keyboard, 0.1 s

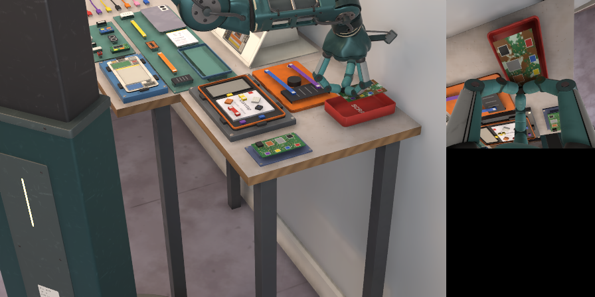R 224 786 1365, 0 100 0, -39 0 -92, 11, tips 0 -13 135, 12 7 136, -13 7 136. Base. Camera 836, -2 56 83, 100 4 0

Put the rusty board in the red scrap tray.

> d2 s1 x11
